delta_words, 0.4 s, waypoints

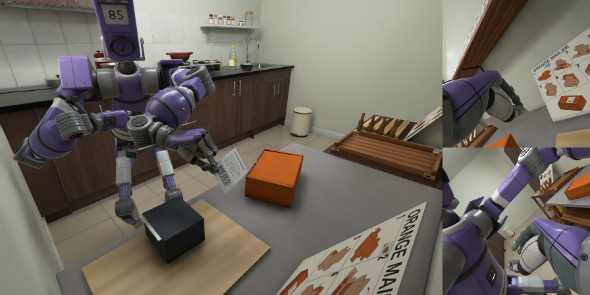R -389 264 857, -19 24 95, 98 0 19, 20, tips 15 29 124, 21 65 125, 4 65 125, -12 66 122. L -18 281 480, 67 70 -25, -65 72 26, 0, tips 18 -42 123, 21 -51 125, 6 -45 62, -10 -43 56. Base. Camera 1238, 0 43 90, 100 0 0

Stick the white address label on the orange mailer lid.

R right 1 tipaway 0 open 1t500500500i500500500m500500500r500500500 L right 0t506488495i499514493m500500500r500500500 B536489638
